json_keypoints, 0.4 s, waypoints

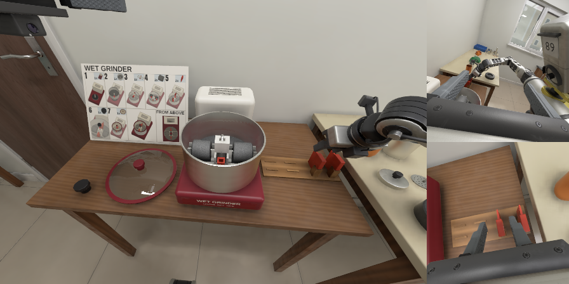R 485 -310 115, 52 0 -85, -1 -100 0, 44. L 344 163 451, -4 -100 -7, -99 3 11, 110. Base. Head 4 42. Camera 123 6 446, 74 5 -67, 7 -100 0
{"right": {"points": [422.2, -309.9, 217.1, 485.5, -278.3, 115.0, 484.8, -342.5, 114.9]}, "left": {"points": [349.1, 282.8, 459.7, 279.4, 165.4, 458.8, 408.5, 160.9, 443.9]}, "base": [0.0, 0.0, 0.000], "head": [0.071, 0.734]}

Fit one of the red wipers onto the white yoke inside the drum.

{"right": {"points": [420.2, -309.1, 170.1, 483.5, -277.5, 68.0, 482.6, -341.8, 67.9]}}
